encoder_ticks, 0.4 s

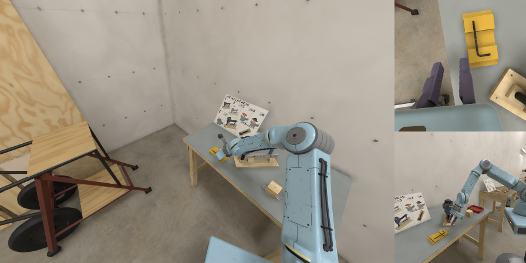R joints 3 54 35 101 61 -4 66, 634 277 929, 40 50 -77, 87 -47 14, 26. Torso joints 583. Camera 21 214 1582, 73 27 -63, 34 -94 0
2083,2664,2443,3191,2744,2003,2803,26,583

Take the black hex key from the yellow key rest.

2081,2697,2454,3156,2728,2017,2788,26,583
